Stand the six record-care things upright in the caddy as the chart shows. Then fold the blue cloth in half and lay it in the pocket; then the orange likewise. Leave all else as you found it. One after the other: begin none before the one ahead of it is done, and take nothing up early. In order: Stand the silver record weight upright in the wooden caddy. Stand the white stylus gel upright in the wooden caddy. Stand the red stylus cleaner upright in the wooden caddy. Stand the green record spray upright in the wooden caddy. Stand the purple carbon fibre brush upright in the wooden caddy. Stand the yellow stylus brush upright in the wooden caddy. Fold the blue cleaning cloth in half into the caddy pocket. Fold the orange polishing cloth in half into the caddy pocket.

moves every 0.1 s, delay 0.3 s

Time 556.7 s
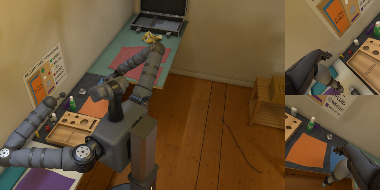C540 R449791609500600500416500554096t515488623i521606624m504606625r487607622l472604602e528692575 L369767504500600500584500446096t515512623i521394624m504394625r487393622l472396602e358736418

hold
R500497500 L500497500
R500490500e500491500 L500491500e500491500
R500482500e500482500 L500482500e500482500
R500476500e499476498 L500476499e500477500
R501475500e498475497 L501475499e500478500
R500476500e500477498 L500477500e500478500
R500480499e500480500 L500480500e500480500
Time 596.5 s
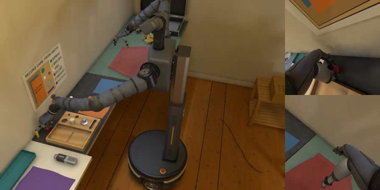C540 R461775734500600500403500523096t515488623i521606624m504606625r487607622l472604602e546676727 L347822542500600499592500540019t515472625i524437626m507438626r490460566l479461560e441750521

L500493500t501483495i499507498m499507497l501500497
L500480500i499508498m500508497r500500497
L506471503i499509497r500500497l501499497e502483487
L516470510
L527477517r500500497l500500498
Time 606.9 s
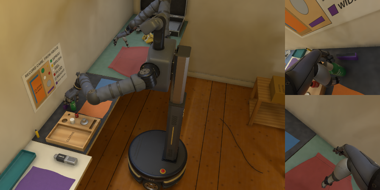C540 R461775734500600500403500523096t515488623i521606624m504606625r487607622l472604602e546676727 L378815596500600500592500540046t515484624i524423626m507423625r490460566l479461560e436749534

Lt500497500i500506500m500505500
Lt500497500i500506500m500505500
Lt500496500i500501500m500505500
Li499503499m500501499
Lt501487497i499506498m500504498r500500498l500500498
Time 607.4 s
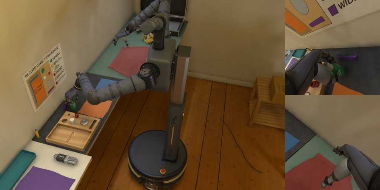C540 R461775734500600500403500523096t515488623i521606624m504606625r487607622l472604602e546676727 L378815596500600500592500540035t515480624i524431626m506430625r490460566l479461560e436749534

Lt501480495i499511497m499508497r500500497
L500492500t501484496i499508498m499507498l501500497
L500477499t501484497i499510498m500508498r500500497l501499497
L498468491t502483496i498511497m500509497r500500497
L496469476t502482496r500500497l500500498
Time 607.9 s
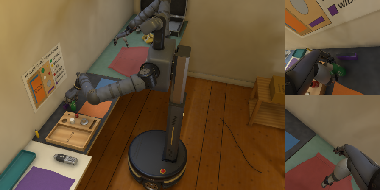C540 R461775734500600500403500523096t515488623i521606624m504606625r487607622l472604602e546676727 L379814596500600500592500540031t515477624i524432625m506431625r490460564l479461558e436749534

L494477460t502479495i498511497m500510497r500500497l500500498e508485467
L491486449t502477494i498512497l500500498e513487461
L490494445r500499497l500499498e516493462
L491497446m499510496l500499498e518495464
L493503456e515497473
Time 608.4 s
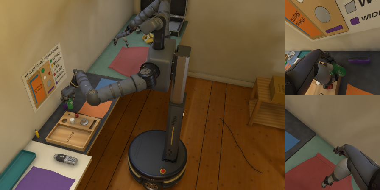C540 R461775734500600500403500523096t515488623i521606624m504606625r487607622l472604602e546676727 L376800581500600500592500540031t515478624i524432625m506432625r490460560l479460554e439742521

L495511471r499499498
L498513485l500499499
L499507495
hold
L500500500r500498499
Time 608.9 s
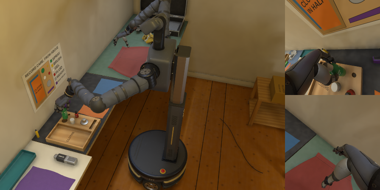C540 R461775734500600500403500523096t515488623i521606624m504606625r487607622l472604602e546676727 L373804561500600500592500540031t515478624i523432625m506432625r490459557l478459552e446741508

hold
L499500498501500500500
L497502494505500498500
L496503491507500497500
L496502490508500497500
L497502493506500497500
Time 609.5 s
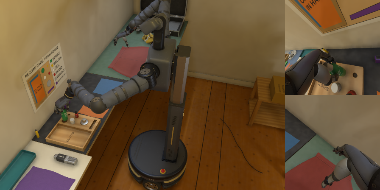C540 R461775734500600500403500523096t515488623i521606624m504606625r487607622l472604602e546676727 L372804560501600502592499540031t515478624i523432625m506432625r490457556l478458551e447742507

L499503496503500499500
L499503498
L499502497
L500501498499500500500
L501501501496500501500
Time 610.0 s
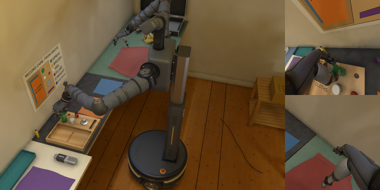C540 R461775734500600500403500523096t515488623i521606624m504606625r487607622l472604602e546676727 L371806557505599512591491539031t515478624i523432625m506432625r490457556l478458551e449742505

L502502505493500503500
L502503507493500503500
L502503505495500502500
L501501502497500501500
hold
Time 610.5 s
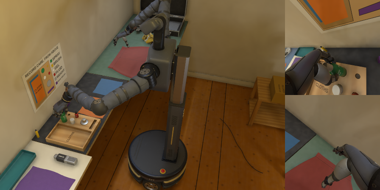C540 R461775734500600500403500523096t515488623i521606624m504606625r487607622l472604602e546676727 L371807557502600505592496540031t515478624i523432625m506432625r490457556l478458551e447743507

hold
hold
L500503501
L500507501
L501510501
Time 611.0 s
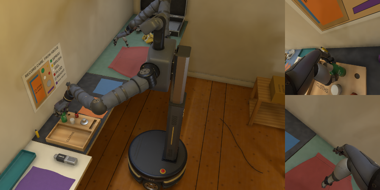C540 R461775734500600500403500523096t515488623i521606624m504606625r487607622l472604602e546676727 L371808558501600501592499540031t515478624i523432625m506432625r490457556l478458551e447743508

L501509500
hold
hold
L500501500t501483496i499509498m500507498
Lt500494499i500503499m500503499
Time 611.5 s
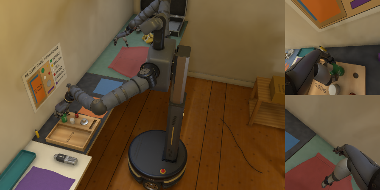C540 R461775734500600500403500523096t515488623i521606624m504606625r487607622l472604602e546676727 L371812558501600501592499540031t515478624i523432625m506432625r490457556l478458551e447745508

Lt500501500i500499500m500499500
Lt500502500i500498500m500498500
Lt500503500i500497500m500497500
Lt500504500i500496500m500496500
Lt500508500i500490500m500491500r500502504l501502502
Lt500505500i500492500l501503503
Lm501495500r500502507l500501504
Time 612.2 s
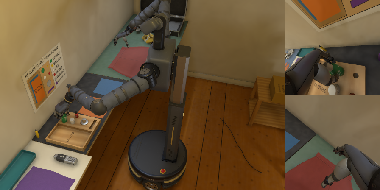C540 R461775734500600500403500523096t515488623i521606624m504606625r487607622l472604602e546676727 L371812558501600501592499540037t515481624i524429626m506429625r490457556l478458551e447745508

Lr500500504l500501503
Lr500500503l500500502
Lr500500502l500500502
Lr500500502
Lr500500502l501500502
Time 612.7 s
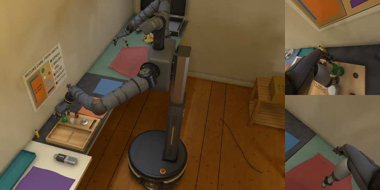C540 R461775734500600500403500523096t515488623i521606624m504606625r487607622l472604602e546676727 L371812558501600501592499540051t514486624i524421626m506421625r490459563l478461556e447745508

L500497500r500500502l501500502
L499486503500501501500e499492499
L499476510500504501500r500501501l500500502e498487499
L497479525500511503500
L494488541499517505500
L492495550499520506500t501499500
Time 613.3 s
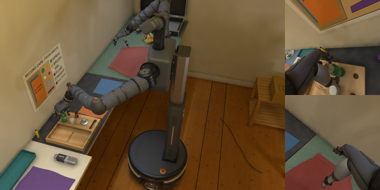C540 R461775734500600500403500523096t515488623i521606624m504606625r487607622l472604602e546676727 L371806560500600501593500538051t514486624i524421626m506421625r490459566l479461559e446742508

L492499552499521507500
L493502551499521507500e489502522
L493504549499521507500
L493511541499517506500
L496520530499513505500
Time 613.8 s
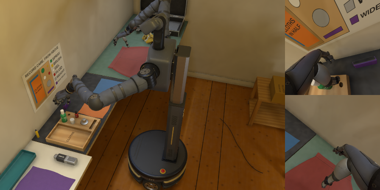C540 R461775734500600500403500523096t515488623i521606624m504606625r487607622l472604602e546676727 L367804585489599501599511502050t515486624i524421626m507421625r490460566l478461560e440743518

L498524517500508503500
L499524506
L500515500
hold
L500500500
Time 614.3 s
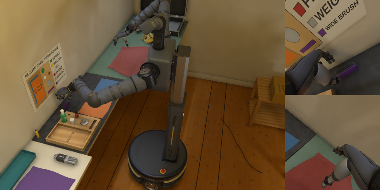C540 R461775734500600500403500523096t515488623i521606624m504606625r487607622l472604602e546676727 L364813600483598502597517481050t515486624i524421626m507421625r490460566l478461560e438749527

L500500500
L500501500t500496500i500504500m500504500
L500504499t500493500i500507500m500507500
L500507499i500503500m500503500l500500499
L500509499t500498500i500503500m500502500l501500500
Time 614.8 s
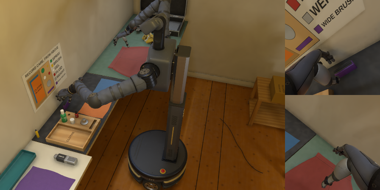C540 R461775734500600500403500523096t515488623i521606624m504606625r487607622l472604602e546676727 L364815600483598503597518482049t515485624i524421626m507422625r490460566l478461560e438750527

L500509500500499500500t500497500i500505500m500505500
L500509500t500497500m500505500
L500508500t500496500e500501502
L501507500t500496499i500503499
L501506500t500488497i499507498m500506498r500499498l500500498
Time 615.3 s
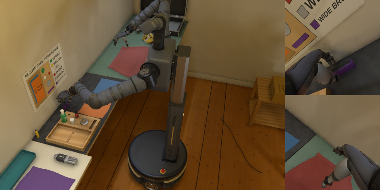C540 R461775734500600500403500523096t515488623i521606624m504606625r487607622l472604602e546676727 L364819599483598502597517483034t515478624i524430626m506430625r490460566l479461560e438753528

L501507500501499500500t500498500i500502500m500501500r500499500l499500500
L500506500t500493499i500503500m500504499r500500499l500500499
L500504499500500500500t500505502i501496501m500497501r500500501l500500501
hold
Lr500500501
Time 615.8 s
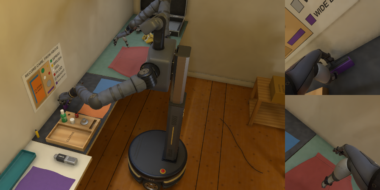C540 R461775734500600500403500523096t515488623i521606624m504606625r487607622l472604602e546676727 L364823599483598503597518484023t515471623i523434625m506433624r490459565l478461559e439754529

L500500500i500499500
Lt500495500i500504500m500504500
Lt500494500i500505500
Li500505500m500504500
Lt500495500i500505500m500505500
Lt500496500i500505500
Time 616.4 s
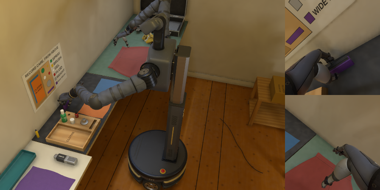C540 R461775734500600500403500523096t515488623i521606624m504606625r487607622l472604602e546676727 L364823599483598503597518483025t515472625i524433625m506433625r490460566l479461559e439754529

Lt500495500i500505500m500505500
Lt500495498i499502499m500501499
Lt501486496i498506498m499505498r500500498l500500498
Lt502478491i498510496m499508496r500500497l501500497
Lt502477491i498511496m499510496
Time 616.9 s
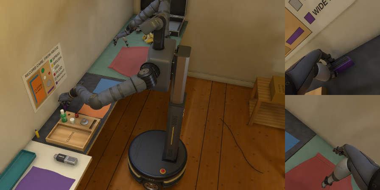C540 R461775734500600500403500523096t515488623i521606624m504606625r487607622l472604602e546676727 L364823599483598503597518483015t515468625i524438626m507438626r490460566l479461559e439754529

L500497500i498513496m500511496r500500497l501499497
L500485500m500511495r500500497
L500470500l500500498
L500462500r500500497l500500498e497480492
L501461499e497478492
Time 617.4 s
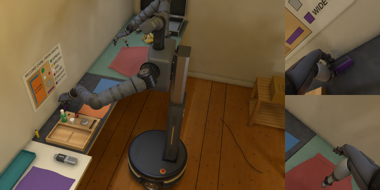C540 R461775734500600500403500523096t515488623i521606624m504606625r487607622l472604602e546676727 L364823599483598503597517483013t515466624i524438626m506438625r490460562l479460556e439753529

L505461496m499510496r500499497l500499498
L513465490
L526477478500501499500
L539490468500502499500r499499498l500499498
L546498463500503499500e526494455
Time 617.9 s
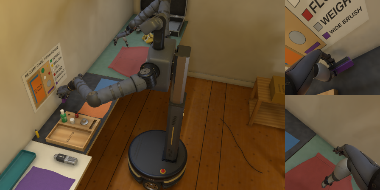C540 R461775734500600500403500523096t515488623i521606624m504606625r487607622l472604602e546676727 L366803598482598503597518483013t515466624i523439626m506438625r490459558l479460553e439743522

L547500462e530492455
L546501462500502499500e534493457
L546501462500503498500e538493459
L545501460500503498500e543491460
L544501458499503498500
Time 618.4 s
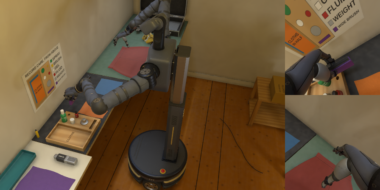C540 R461775734500600500403500523096t515488623i521606624m504606625r487607622l472604602e546676727 L388798580483598503596517480013t515466624i523439626m506438625r490458556l478458551e454739498

L542501457499503499500
L540502457500503499500
L537507460500503498500
L532513466
L521521477500502499500
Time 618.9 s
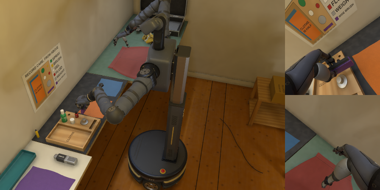C540 R461775734500600500403500523096t515488623i521606624m504606625r487607622l472604602e546676727 L411798558484599503595516475013t515466624i523439626m506438625r490458556l478458551e481733479

L511526487
L504527495
L501523498
L500513500
hold
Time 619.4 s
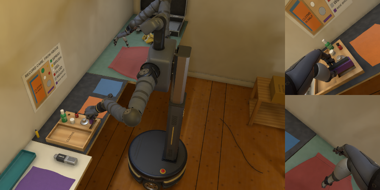C540 R461775734500600500403500523096t515488623i521606624m504606625r487607622l472604602e546676727 L424808545486599504595514472013t515466624i523439626m506438625r490458556l478458551e493730474

hold
hold
L500500500
hold
L498501499501500497500
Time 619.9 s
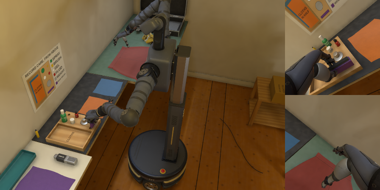C540 R461775734500600500403500523096t515488623i521606624m504606625r487607622l472604602e546676727 L424813545486599504595514472013t515466624i523439626m506438625r490458556l478458551e491731475

L494501499503499492500
L491502499504498489500
L491502500505499487500
L493502500504499490500
L497503499
L498503499
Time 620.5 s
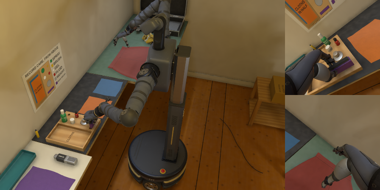C540 R461775734500600500403500523096t515488623i521606624m504606625r487607622l472604602e546676727 L422814545499600508596503474013t515466624i523439626m506438625r490458556l478458551e489732476

L496502498
L497501497501500502500
L501501497502500506500
L504502498502500509500
L505503499500500510500
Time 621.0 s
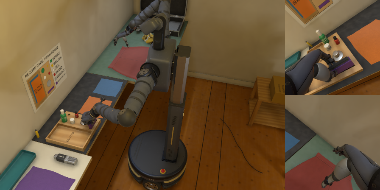C540 R461775734500600500403500523096t515488623i521606624m504606625r487607622l472604602e546676727 L419815544505599511597498474013t515466624i523439626m506438625r490458556l478458551e487733476

L504504501498500507500
L502503503496500504500
L501502502
L501501501498500501500
hold
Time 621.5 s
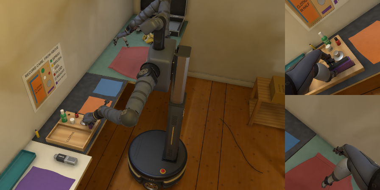C540 R461775734500600500403500523096t515488623i521606624m504606625r487607622l472604602e546676727 L421817544491599511596511474013t515466624i523439626m506438625r490458556l478458551e489732475

L500500500500500500500
L500500500
L500501500
L501505501
L501508501
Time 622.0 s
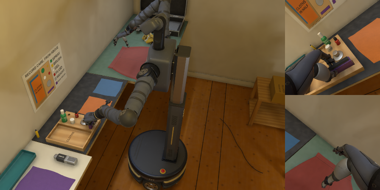C540 R461775734500600500403500523096t515488623i521606624m504606625r487607622l472604602e546676727 L421817544490599508596512474013t515466624i523439626m506438625r490458556l478458551e489733476

L501509500
L501507500
hold
hold
Lt502484495i499510497m499508497r500499500
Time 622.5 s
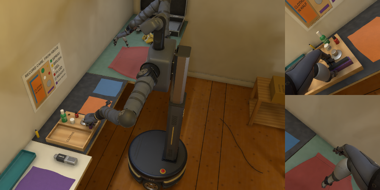C540 R461775734500600500403500523096t515488623i521606624m504606625r487607622l472604602e546676727 L421821545490599508596512474013t515466624i523439626m506438625r490458556l478458551e487734476

Lt501494499i500503499m500503499
Lt500501500i500499500m500499500r500501500
Lt500502500i499498500m500498500r500501500
Lt500503500i499497500m500497500
Lt500504500i500496500m500496500
L499500500t500507500i500494500m500494500r500502502l500501504
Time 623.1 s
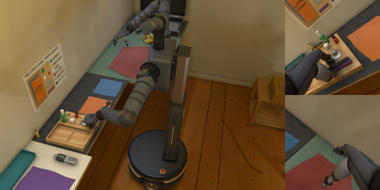C540 R461775734500600500403500523096t515488623i521606624m504606625r487607622l472604602e546676727 L421821545490599508596512474016t515467625i524437626m506437625r490458556l478458551e487734476

Lt500507500i500496500m500497500r500501506l500501503
Lt500507500r500501505l501502506
Ll500500503
Lr500499504l500500503
Ll500500502
